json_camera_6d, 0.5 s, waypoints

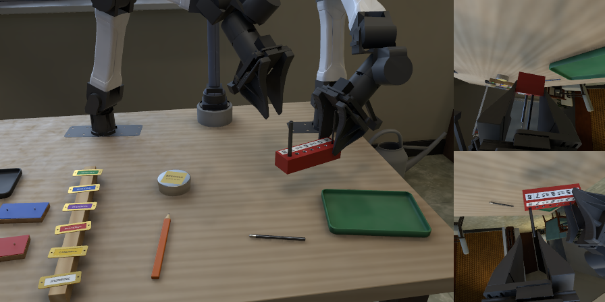R 87 -79 842, 47 85 -25, 80 -29 52, 32. L 218 -11 904, -65 76 2, 46 41 -79, 44. Camera 502, 0 -88 -48
{"right": {"position": [0.087, -0.079, 0.842], "rotation": [-0.370, 0.449, 0.813, 0.802, -0.287, 0.524], "gripper": 0.032}, "left": {"position": [0.218, -0.011, 0.904], "rotation": [0.607, 0.499, 0.619, 0.462, 0.412, -0.785], "gripper": 0.044}}

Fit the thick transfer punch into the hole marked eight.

{"right": {"position": [0.045, -0.096, 0.864], "rotation": [-0.370, 0.445, 0.815, 0.808, -0.278, 0.519], "gripper": 0.032}, "left": {"position": [0.258, 0.011, 0.858], "rotation": [0.650, 0.497, 0.575, 0.382, 0.440, -0.813], "gripper": 0.034}}
